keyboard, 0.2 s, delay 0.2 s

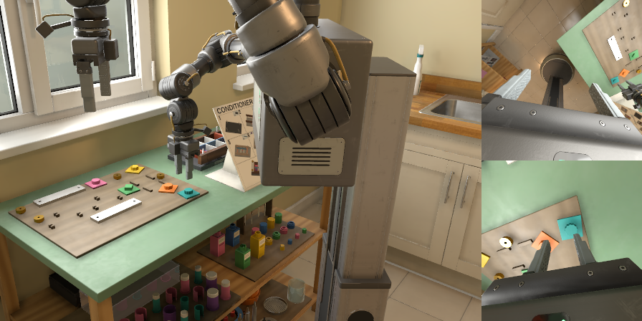R -172 614 1362, 0 100 0, 70 0 -72, 44. L -281 242 895, 0 100 0, -2 0 100, 110. Base. Camera 693, 1 38 92, 100 -2 0

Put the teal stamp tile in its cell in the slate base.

R> d2 f5 s2
